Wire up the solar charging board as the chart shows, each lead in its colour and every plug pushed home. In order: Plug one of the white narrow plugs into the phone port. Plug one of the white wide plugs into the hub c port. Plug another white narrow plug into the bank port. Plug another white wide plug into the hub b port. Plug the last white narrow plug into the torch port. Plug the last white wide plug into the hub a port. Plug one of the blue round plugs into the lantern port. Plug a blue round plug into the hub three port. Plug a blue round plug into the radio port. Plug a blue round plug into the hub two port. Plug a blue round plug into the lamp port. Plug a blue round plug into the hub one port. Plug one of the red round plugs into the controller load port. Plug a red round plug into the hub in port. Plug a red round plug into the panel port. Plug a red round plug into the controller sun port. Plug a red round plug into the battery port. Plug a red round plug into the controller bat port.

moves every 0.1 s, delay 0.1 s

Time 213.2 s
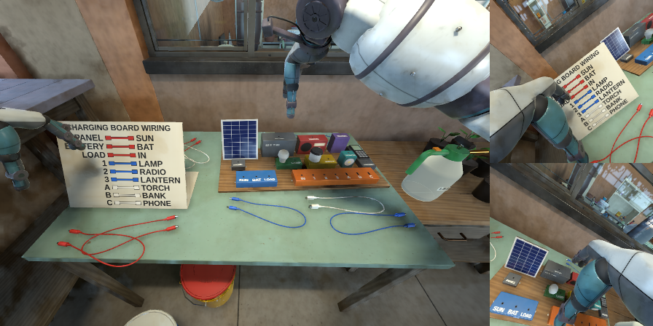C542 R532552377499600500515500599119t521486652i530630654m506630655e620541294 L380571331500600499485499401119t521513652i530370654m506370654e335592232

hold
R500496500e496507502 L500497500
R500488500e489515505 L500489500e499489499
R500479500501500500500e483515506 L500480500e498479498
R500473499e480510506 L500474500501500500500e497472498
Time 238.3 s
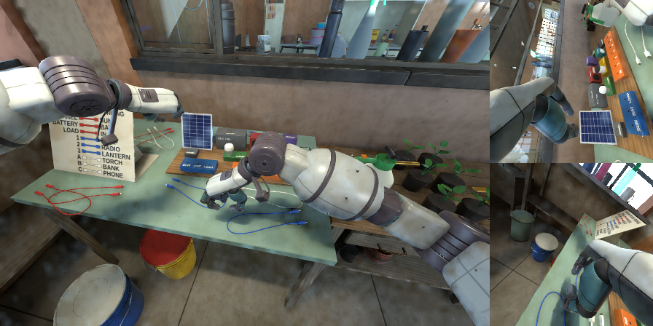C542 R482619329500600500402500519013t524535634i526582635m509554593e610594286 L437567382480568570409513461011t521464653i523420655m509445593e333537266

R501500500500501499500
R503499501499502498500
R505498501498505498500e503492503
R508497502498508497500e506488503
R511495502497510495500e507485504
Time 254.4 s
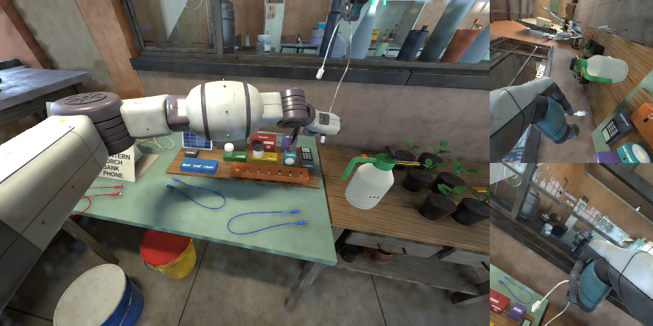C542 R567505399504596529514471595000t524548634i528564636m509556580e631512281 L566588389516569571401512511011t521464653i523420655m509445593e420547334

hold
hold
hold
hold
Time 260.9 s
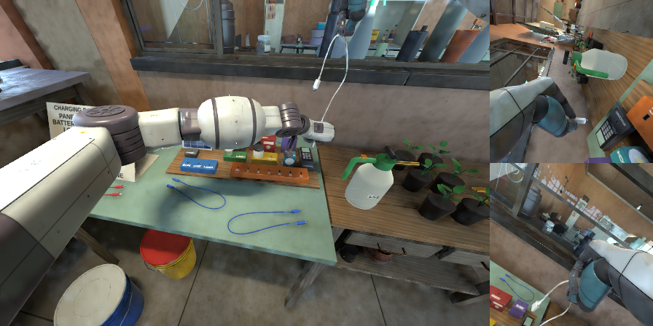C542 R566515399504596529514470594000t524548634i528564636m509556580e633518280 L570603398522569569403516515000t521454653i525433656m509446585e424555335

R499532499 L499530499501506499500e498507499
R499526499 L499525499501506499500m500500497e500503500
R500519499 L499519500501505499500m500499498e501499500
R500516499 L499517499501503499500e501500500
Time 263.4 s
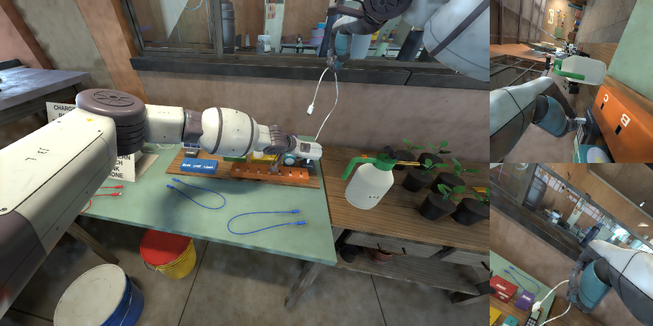C542 R566535398504596529514471594000t524548634i528564636m509556580e637526278 L570623397536569563407520531000t521454653i525433656m509445579e427547336

L503503502
L501503501
L499503501500500499500
L497504500499500498500
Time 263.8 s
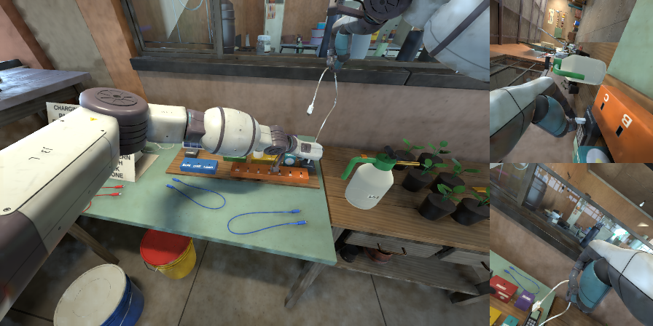C542 R566534398504596529514471594000t524548634i528564636m509556580e637526278 L571623398536569563407520531000t520453653i525432656m509445579e429547336

L496504499499500498500
L497504499
hold
hold
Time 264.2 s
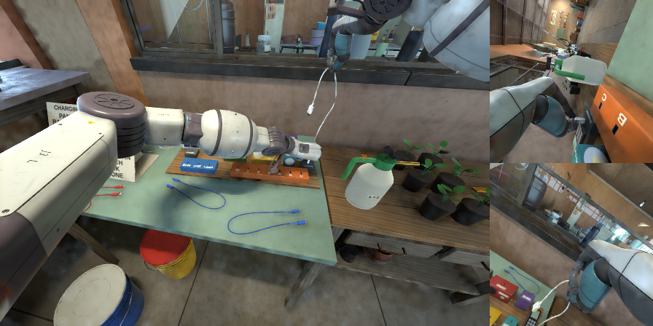C542 R566534398504596529514471594000t524548634i528564636m509556580e637526278 L570624398538568563408523531000t520453653i525432656m509445579e427549336

hold
L500506500500500499500t503488496i502513495m500499499
L499508500t503486496i502515495
L499509500
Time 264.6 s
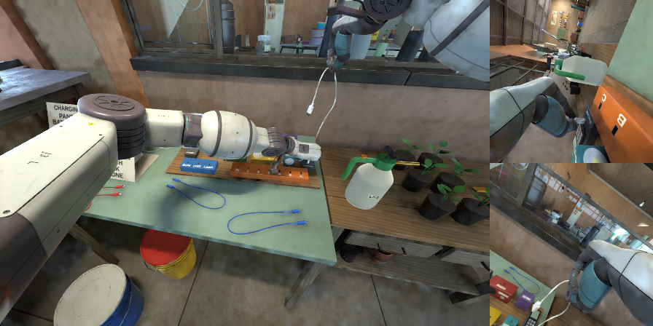C542 R566534398504596529514471594000t524548634i528564636m509556580e637526278 L570624398539568563408524531000t519452653i525432656m509444579e427550336

L499509501499500500500
L499511501499500499500t504487496
L499511501
L498512501499500499500
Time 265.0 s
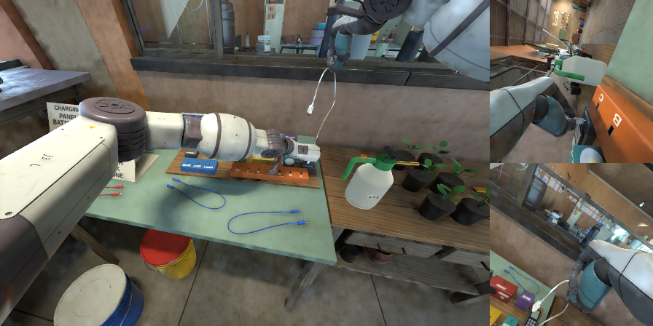C542 R566534398504596529514470594000t524548634i528564636m509556580e637526278 L570625398540567562409525531000t517450652i524431656m509444578e426551336

hold
L497511502498500499500
hold
L499510502499500501500
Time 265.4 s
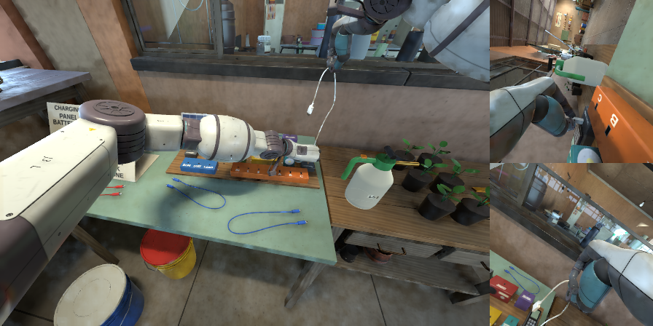C542 R566534398504596529514470594000t524548634i528564636m509556580e637526278 L570625398542567562409528531000t517449652i524430656m509444578e426553335

L501509502501500504500
hold
L500509501
hold
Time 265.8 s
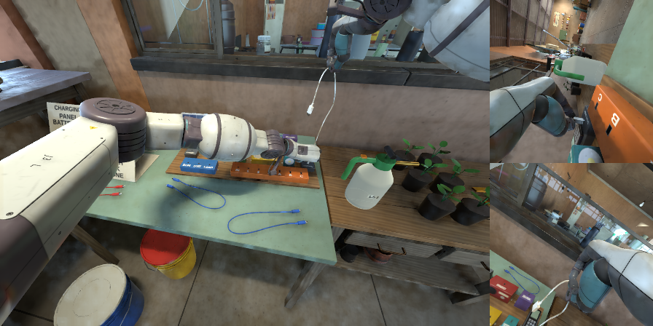C542 R566534398504596529514470594000t524548634i528564636m509556580e637526278 L570625398540567562409525532000t517449652i524430656m509444578e427552336

hold
hold
L497509502497500495500
L495510502495500489500
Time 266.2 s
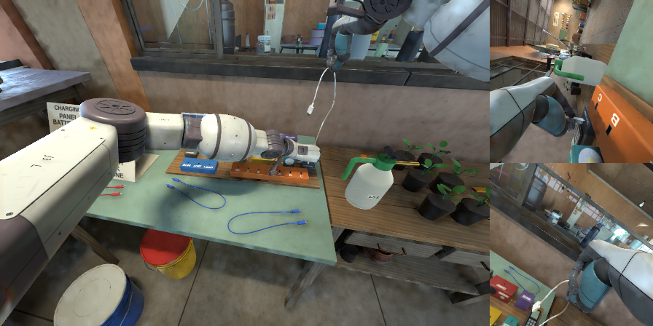C542 R566534398504596529514470594000t524548634i528564636m509556580e637526278 L570625398541567562409526532000t517450652i524430656m509444578e427552336

L496510503495500490500
L499510503
L503510502501500505500
L504510500503500510500
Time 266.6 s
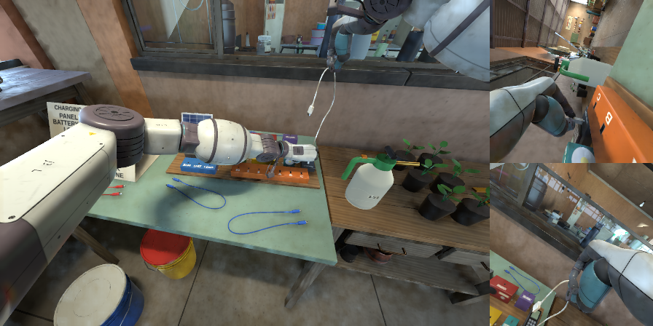C542 R566534398504596529514470594000t524548634i528564636m509556580e638526278 L570626398548565559412537530000t516449652i524430656m509444578e425555335

L503509498503500511500
L501509498502500507500
L498508500499500499500
L496508502496500493500
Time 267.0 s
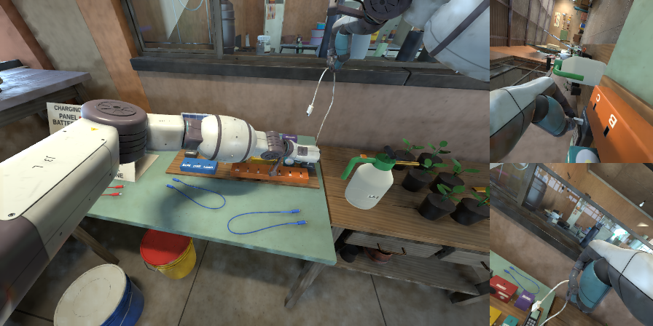C542 R566534398504596529514470594000t524548634i528564636m509556580e637526278 L570626398541567562409526532000t516449652i524430656m509444578e427553335

L496507502497500494500
hold
L500507501
hold
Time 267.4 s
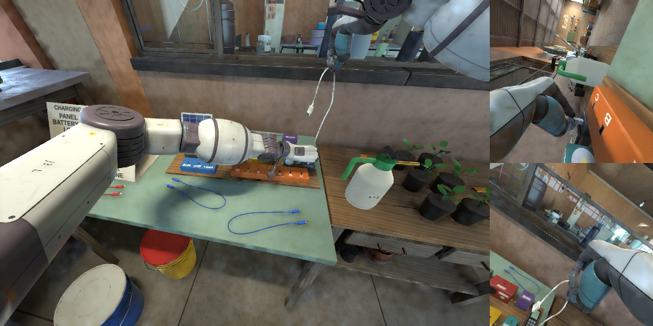C542 R566534398504596529514470594000t524548634i528564636m509556580e637526278 L570626398546566560411534531000t516449652i524430656m509444578e425555335

L500507501499500500500
L499508501498500498500
hold
L500508501500500502500
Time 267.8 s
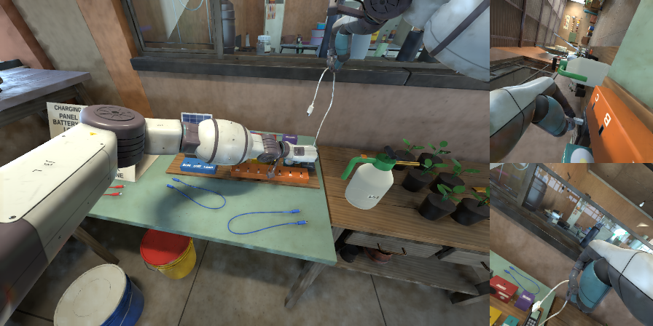C542 R566534398504596529514470594000t524548634i528564636m509556580e637526278 L570627398547565559412536530000t516449652i524430656m509444578e425555335

L501507500502500506500
L501505500501500504500
L500503501499500500500
hold
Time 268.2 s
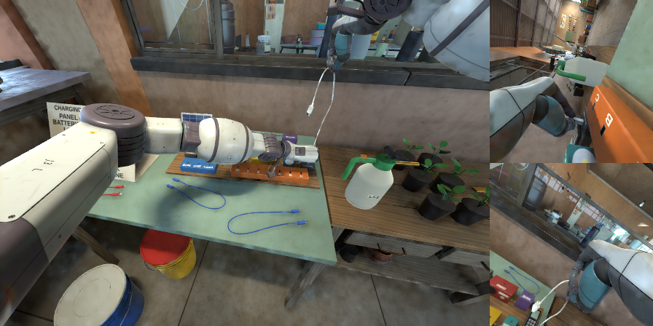C542 R566534398504596529514470594000t524548634i528564636m509556580e637526278 L570626398545566560411532531000t516449652i524430656m509444578e425555335

hold
hold
hold
L500501501500500500500
hold
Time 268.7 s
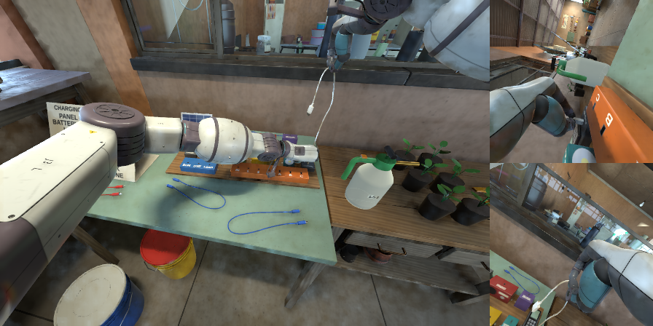C542 R566534398504596529514470594000t524548634i528564636m509556580e637526278 L570626398545566560411534531000t516450652i524430656m509444578e425554335

L500501500
hold
L500500500
hold
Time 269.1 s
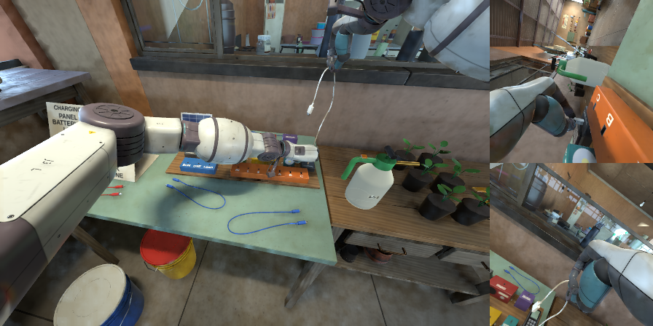C542 R566534398504596529514471594000t524548634i528564636m509556580e637526278 L570626397545566560411534531000t517450652i524431656m509444578e425554335

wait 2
Li503517494
Lt505491497i502514495m500501502
Lt505501499i501502498m500501506
Lt504510500i499491499m500501508
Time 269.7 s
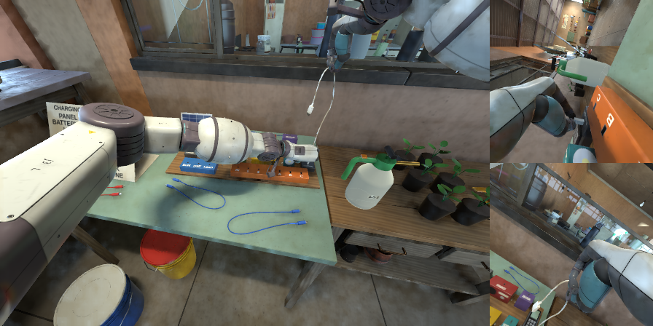C542 R566534398504596529514471594000t524548634i528564636m509556580e637526278 L570626398545566560411534531000t517451653i524431656m509444579e425554335

Lt504513501i498485501m500502510
Lt503513501i498488499
Lt501507501i499495500m500501505
Lt500502500i500500499m500499503
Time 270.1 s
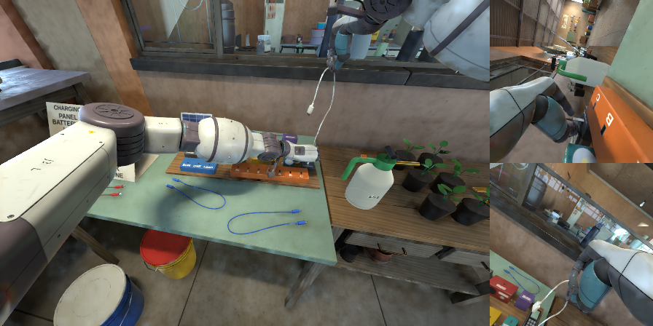C542 R566535398504596529514471594000t524548634i528564636m509556580e637526278 L570626397545566560411534531011t522464653i523419655m509447590e425554335

Lt500499500i500501500
hold
hold
L497497496
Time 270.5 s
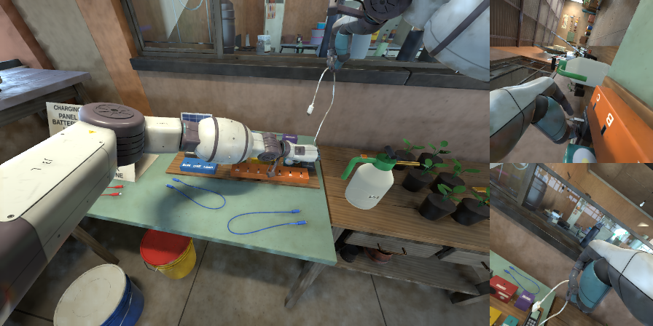C542 R566534398504596529514471594000t524548634i528564636m509556580e637526278 L570626397545566560411534531012t522465653i523419655m509446593e425554335

L492492490
R500507497498499500500 L487483484
R500516492496496500500 L485475480500500501500
R501527487493493499500 L486467479501499503500
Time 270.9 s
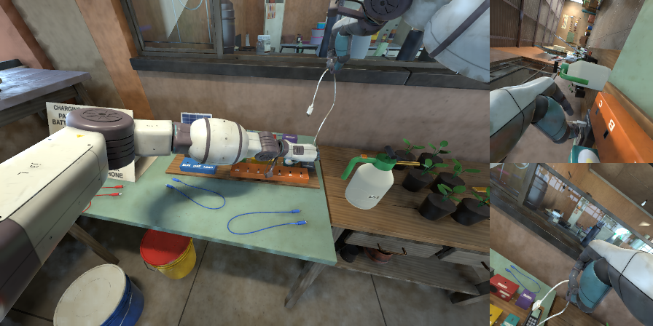C542 R566536397504596527513472595000t524548634i528564636m509556580e637526278 L566621393545566560411533530011t522464653i523419655m509446593e419556333

R502534484491491500500 L489463480502499505500
R503539483490490500500e511512488 L491461482502499506500
R503538484490490500500e509511490 L492459483502499507500
R502535485490491500500e507510492 L491462483502499507500
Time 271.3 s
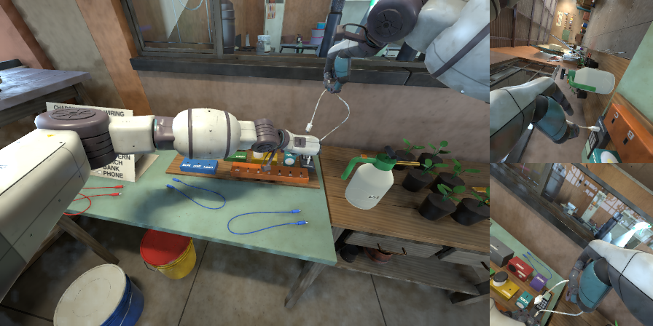C542 R566550391502599516501484599000t524548634i528564636m509556580e641531274 L561606386540567562408526530011t522464653i523419655m509446593e409554331

R501532486491492500500e506509493 L489467482502499507500
R500526488493493500500e505508494 L488473482502499506500
R500523490494494501500 L488480481502500505500
R501518492495496501500 L488487482501500504500
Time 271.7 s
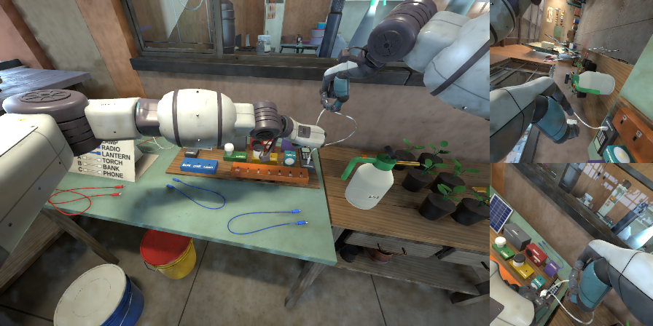C542 R566563385501600505490495599000t524548634i528564636m509556580e644535271 L556593378533568565406517529011t522464653i523419655m509446593e404545331

R501514494496497500500 L489490485501500504500
R500509496497498500500 L493494489
hold
L499500500
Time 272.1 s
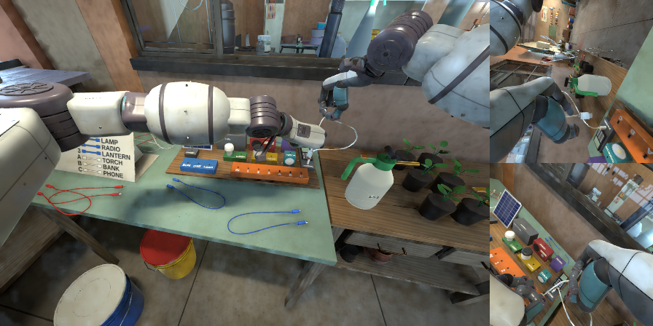C542 R567568382500600500486500599000t524548634i528564636m509556580e644537270 L552590373530568566405513530011t522464653i523419655m509446593e400541329

hold
hold
hold
hold
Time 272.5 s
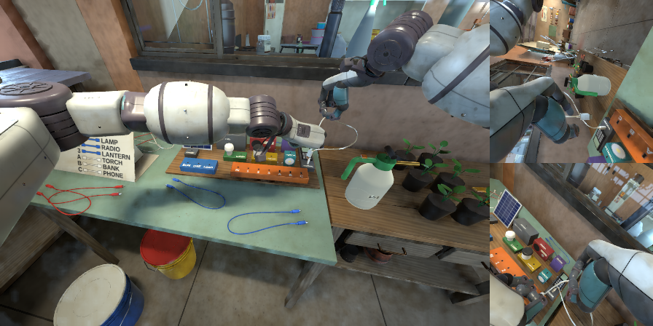C542 R567568382500600500486500599000t524548634i528564636m509556580e644537270 L552590373530569566405513530011t522464653i523419655m509446593e400541329

hold
hold
hold
hold
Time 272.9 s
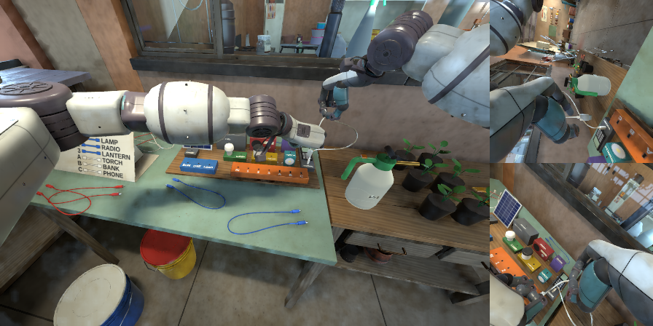C542 R567568382500600500486500599000t524548634i528564636m509556580e644537270 L552590373530569566405513530011t522464653i523419655m509446593e400541329

hold
hold
L506503501500497502500
L513505502499495504500
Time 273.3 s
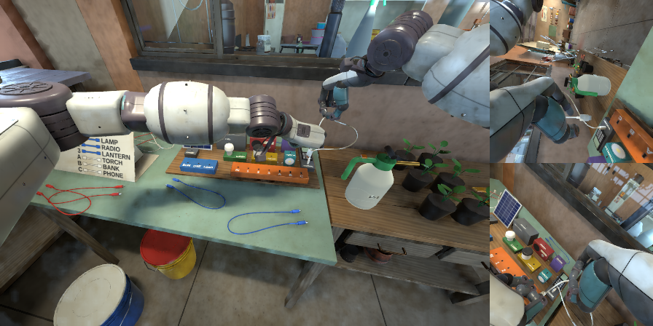C542 R567568382500600500486500599000t524548634i528564636m509556580e644537270 L552590373530569566405512529011t522464653i523419655m509446593e400541329

L519508502499493506500
L520508504499492507500
L516511506499492507500
L509511509499493506500
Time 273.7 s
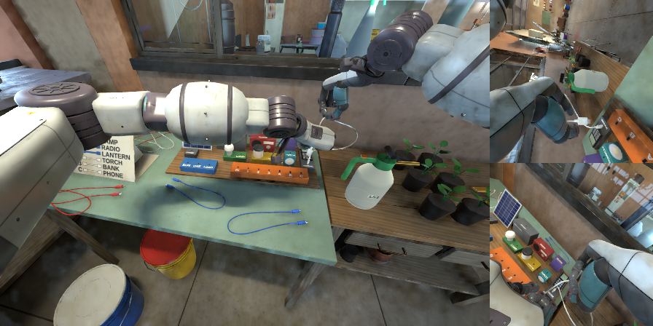C542 R567568382500600500486500599000t524548634i528564636m509556580e644537270 L559593375517572568402505520011t522464653i523419655m509446593e410542332

L500509508499494505500e512496503
L495505506499495504500e504494501
L494501503500497503500e502494501
L494501501500498502500
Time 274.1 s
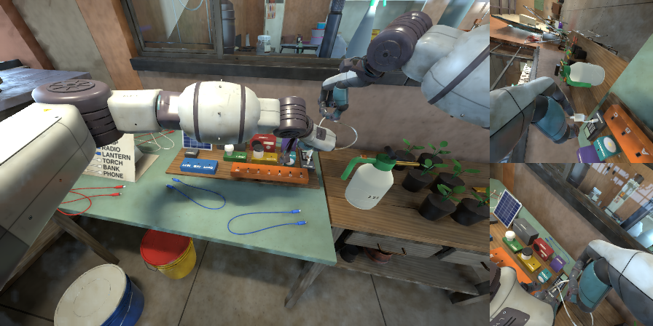C542 R567568382500600500486500599000t524548634i528564636m509556580e644537270 L558597378507573567401498512011t522464653i523419655m509446593e416541334

hold
L499498501
hold
hold
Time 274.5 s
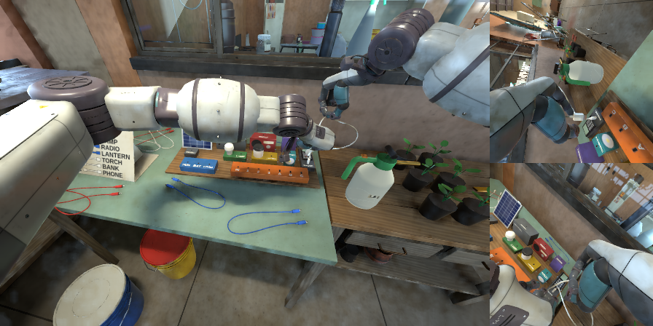C542 R567567382500600500486500599000t524548634i528564636m509556580e644537270 L557595378505573568401497511011t522464653i523419655m509446593e416540334

hold
hold
Lt500497500i501503500
L501500500t500495500i501505500
hold
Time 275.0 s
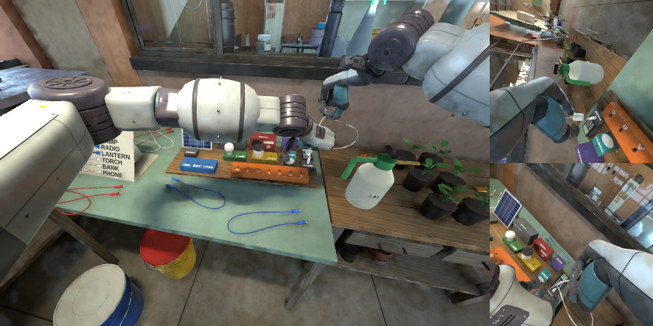C542 R567567382500600500486500599000t524548634i528564636m509556580e644537270 L557595378505573568401497511008t522462653i524422655m509446593e416540334

L502501500t499496500i500505500
L502501500t499496500i500505500
Lt499496500i500505500
L501500500t500496500i501505500
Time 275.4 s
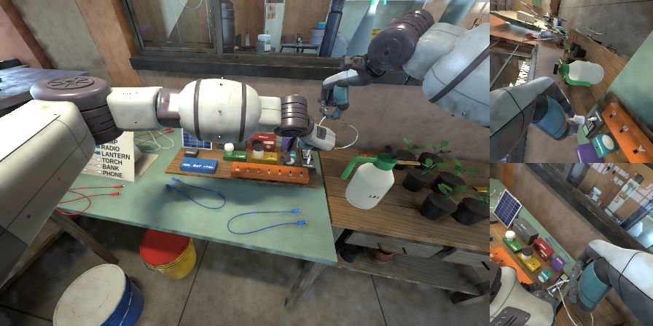C542 R567567382500600500486500599000t524548634i528564636m509556580e644537270 L558596378505573568401497511001t521458653i524427655m509446593e417540334

Lt501495500i501505500
Li501505500
Lt500499499i500502499
Lt501496498i501505498m500500498
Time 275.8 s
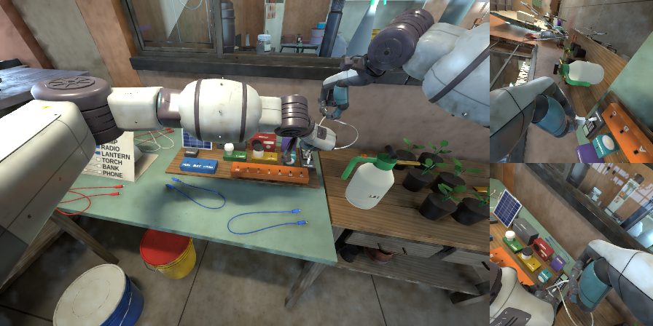C542 R567567382500600500486500599000t524548634i528564636m509556580e644537270 L558596378505573568401497511000t521454654i525431656m509446593e417540334

Lt501492497i501508497m500501496
hold
R500502500 L500501500m500500496
R500514501 L499509501500501498500t501492498i501508497m500500496
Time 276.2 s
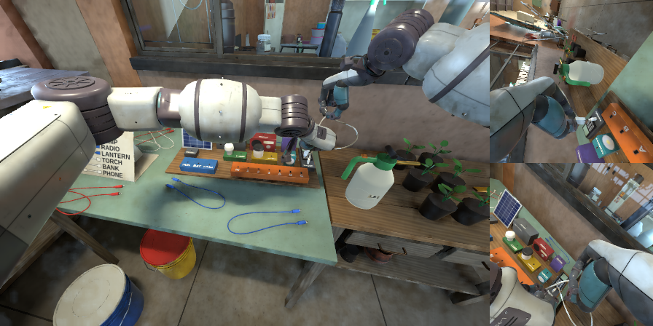C542 R567567382500600500486500599000t524548634i528564636m509556580e644537270 L558596378505573568401497511000t521454653i525432655m509447589e417540334

R500529503e501509498 L498519502501504495500m500500496
R500540504e501513498 L497528504502506492500t501491498m500500496
R499542504e501515498 L497531505503507491500m500500496
R499539502 L497533503503506491500m500500496
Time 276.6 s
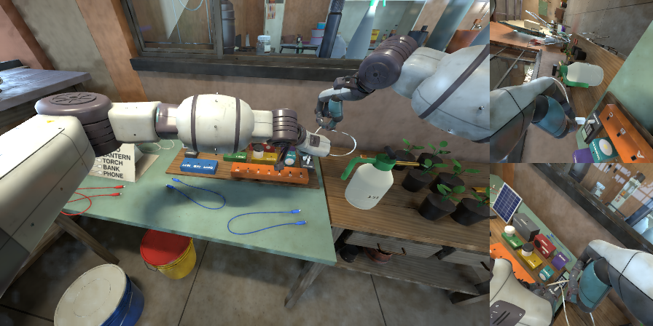C542 R567582383500600500486500599000t524548634i528564636m509556580e645543270 L558606379516571568402506517000t521454653i525432655m509446583e412551332

R500529502 L498527502503506491500t501493498i501507498m500500496
R501522500 L498523500502505493500m500499497
R500518500 L499518500502504494500
R500514500 L500514500502503496500m500498499
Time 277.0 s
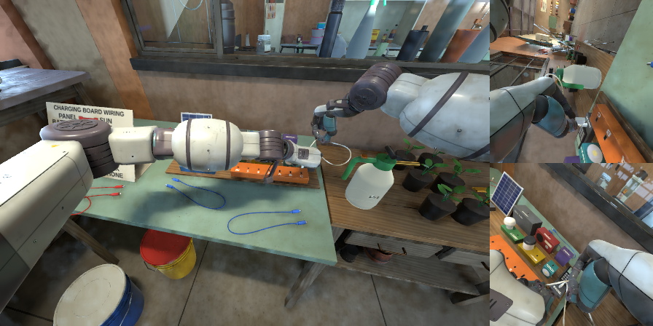C542 R567591384500600500486500599000t524548634i528564636m509556580e645547269 L558615379527567569404514524000t521454653i525432655m509446579e408560330

R500511500500499500500 L499511500501503497500t501496499i501504499m500499501
L499506500m500500502
R500501500 Lm500501503
L500500500m500501503
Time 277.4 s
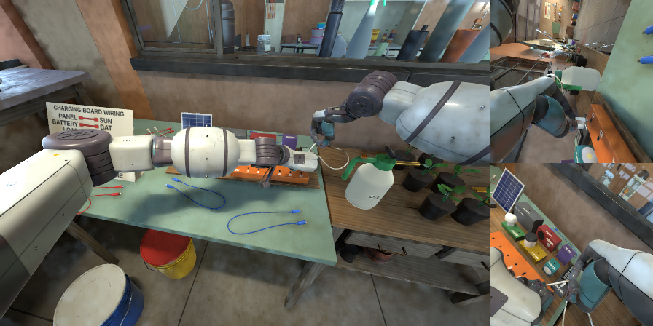C542 R567595384500600500485500599000t524548634i528564636m509556580e645549269 L557619379532565569405517527000t521454653i525432655m509445580e406565328

hold
hold
hold
L501501500497499501500
L501502500494498502500
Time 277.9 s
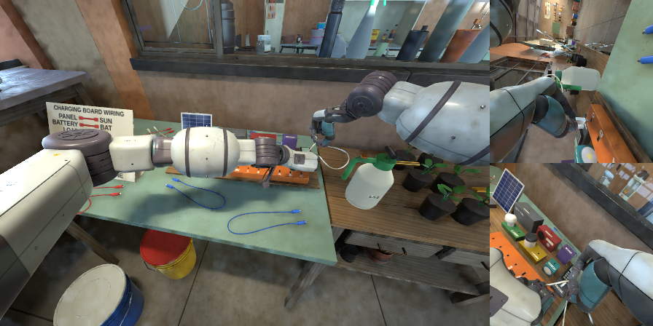C542 R567595384500600500485500599000t524548634i528564636m509556580e645549269 L557619380532566569405517527000t521454653i525432655m509445583e406565328

L501501500493498503500
L501501501494499503500
L501501501496499502500
L501502501
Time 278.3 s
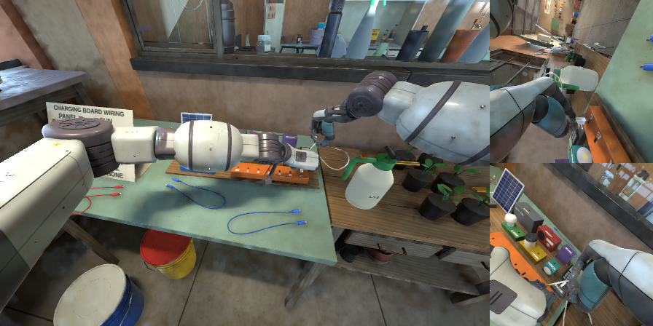C542 R567595384500600500485500599000t524548634i528564636m509556580e644549269 L558620380527572563404516523000t521454653i525432655m509445583e408560330

L501503500
L502502502
L502502502
L502503502
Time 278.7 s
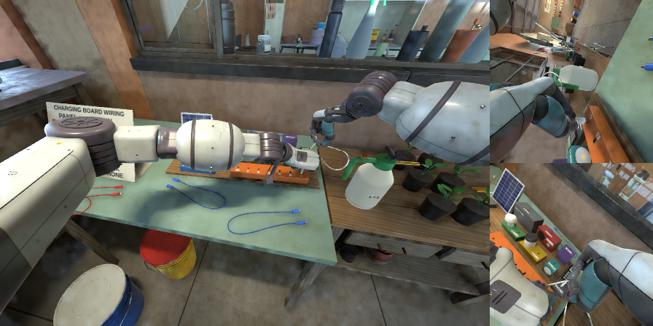C542 R567595384500600500485500599000t524548634i528564636m509556580e645549269 L558620380527573563404516523000t521454653i525432655m509445583e410559331

L501503501
L500504500
L498505499499500498500t501495499i500505499m500500501
L496505498499500497500t501494498i500506498m500499500
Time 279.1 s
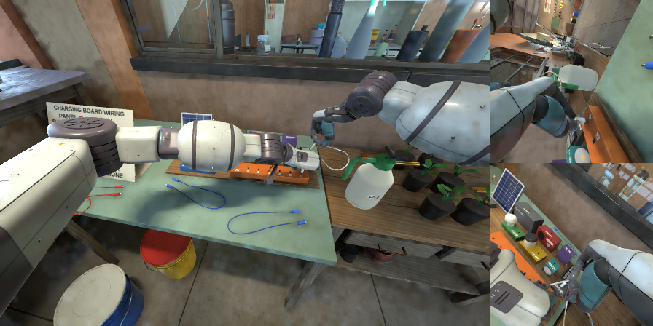C542 R567595384500600500485500599000t524548634i528564636m509556580e645549269 L559621380527573563404516523000t520454653i525432655m509445583e410560331

L496505499t502493498i501508497m500499499
Lt502492498i501509497m500499497
Lt502492498i502510497m500500497
Lt502491498i502511497m500500497
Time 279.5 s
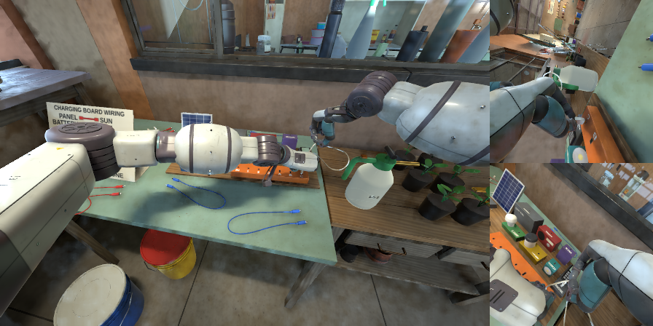C542 R567595384500600500485500599000t524548634i528564636m509556580e645549269 L558622380529573562404519523000t520452653i524431655m509444581e409562330

Lt502490497i502513496
L499505501499500499500t503488496i502515495
L499507502498500499500
L499508502498500499500t503488496
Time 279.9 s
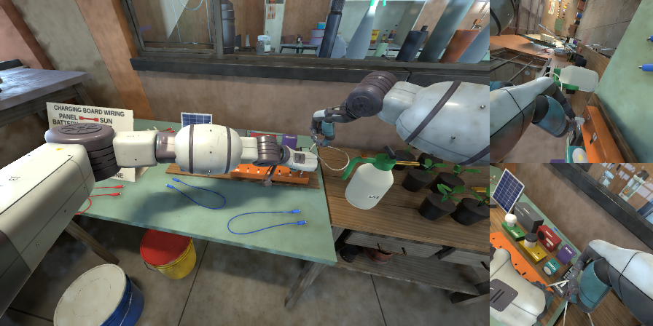C542 R567595384500600500485500599000t524548634i528564636m509556580e645549269 L558622380530573562405520523000t520452653i524431656m509444579e408562330

L499510502499500499500
L499511502499500499500
L499512502
L498511502499500499500
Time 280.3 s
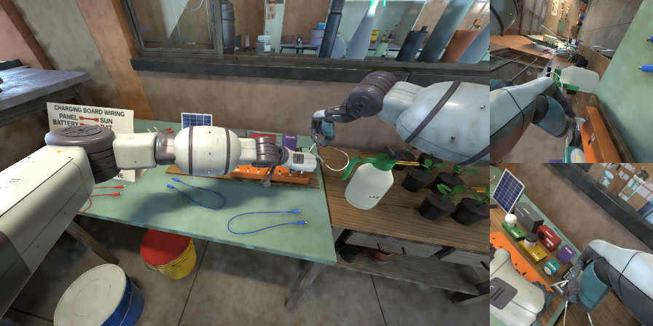C542 R567595384500600500485500599000t524548634i528564636m509556580e645549269 L558623380532573561405522523000t519451652i524431656m509444579e408564330

L498512502499500499500
L498511502499500499500
L498508502499500499500
L499507502500500501500
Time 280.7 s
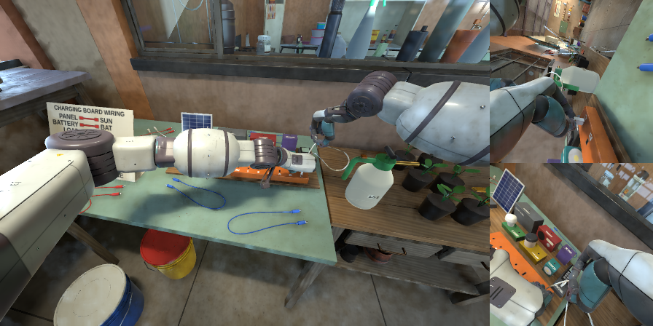C542 R567595384500600500485500599000t524548634i528564636m509556580e645549269 L558624380534572560406525523000t519451652i524431656m509444579e407566329

L500506502500500504500
hold
hold
hold
